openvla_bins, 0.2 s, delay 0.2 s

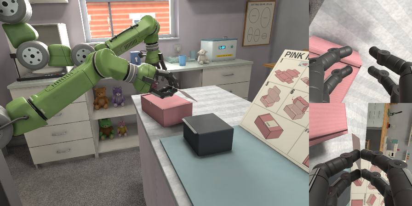R 62 -57 680, 84 22 49, 33 -93 -16, 0, tips 19 -6 145, 18 6 146, -18 7 146, -18 -6 145. L 14 -116 960, 15 88 46, 61 -45 66, 25, tips 19 20 147, 18 -21 146, -18 -21 147, -18 21 147. Base. Camera 1208, -5 -93 -35

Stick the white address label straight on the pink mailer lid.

119 121 156 128 128 128 0 128 128 128 128 128 128 128 128 128 128 128 128 128 128 128 128 128 128 52 128 128 128 128 128 128 128 128 128 128 128 128 128 128 128
